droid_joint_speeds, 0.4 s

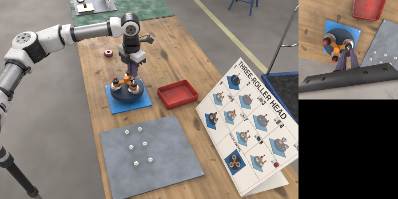R joints -86 98 84 80 83 97 140, 655 419 164, 0 0 -100, 71 -70 0, 13. Torso joints 630. Base. Camera 706 -386 842, 2 69 -72, 100 -2 1

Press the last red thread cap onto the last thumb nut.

[-0.01, -0.04, 0.03, 0.03, 0.03, -0.04, -0.01, 1.00, 0.000, 0.000, 0.000, 0.000]
